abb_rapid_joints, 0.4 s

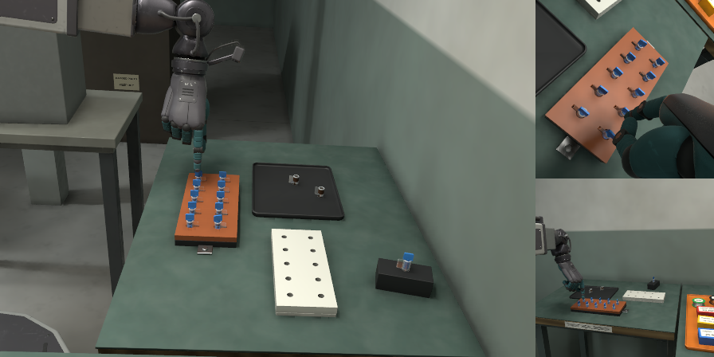R joints 4 83 69 -14 -89 101, 589 -59 84, 4 38 -92, -24 -89 -38, 0, tips 33 78 94, 29 110 116, 5 29 74, -8 26 68, -19 28 64. Torso joints 679. Base. Camera 449 -970 495, 27 84 -46, 96 -28 7
MoveAbsJ [3.6,83.0,69.1,-13.6,-88.9,100.7], vmax, fine, tool0;
g_MoveTo 0.0;
Set_thumb [33.1,78.4,94.5];
Set_index [28.7,110.1,116.2];
Set_middle [5.3,28.8,73.9];
Set_ring [-7.7,26.2,68.0];
Set_little [-18.9,28.5,64.3];
Set_torso [679.2];
Set_base [0.0,0.0,0.0];

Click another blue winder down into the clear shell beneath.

MoveAbsJ [5.0,81.9,69.0,-13.8,-87.5,99.5], vmax, fine, tool0;
Set_thumb [33.1,78.0,93.8];
Set_index [28.8,109.4,115.7];
Set_middle [5.3,28.7,74.5];
Set_ring [-7.9,26.2,68.1];
Set_little [-18.1,28.7,63.9];
Set_base [-0.1,0.0,0.0];
